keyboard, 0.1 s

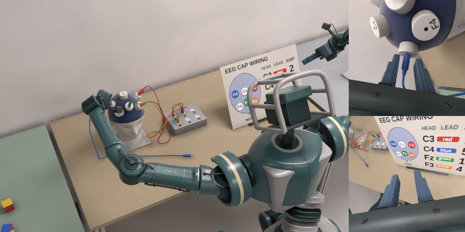R 519 991 1472, -64 71 27, 59 24 77, 27. L -320 1096 1351, 7 60 79, -46 73 -51, 27. Base. Camera 2116, -2 66 75, 100 3 0

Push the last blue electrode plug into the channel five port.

L> a2 r14 s18 z6
